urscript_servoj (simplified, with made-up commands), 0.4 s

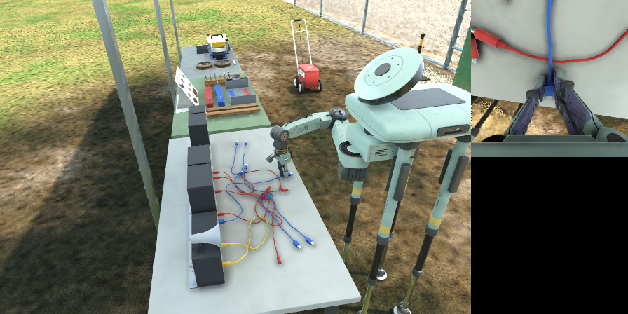R joints 106 100 -78 131 107 -100 -167, 467 -231 840, -13 -4 -99, 23 -97 1, 15. Torso joints 571. Base. Camera 820 1087 1808, -7 -85 -53, -99 12 -7
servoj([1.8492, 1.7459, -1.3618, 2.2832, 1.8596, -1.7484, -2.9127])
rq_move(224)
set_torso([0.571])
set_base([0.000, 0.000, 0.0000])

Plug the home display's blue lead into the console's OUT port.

servoj([1.8446, 1.7694, -1.3028, 2.2565, 1.9262, -1.7867, -2.9227])
rq_move(255)
set_base([0.000, 0.000, 0.0001])
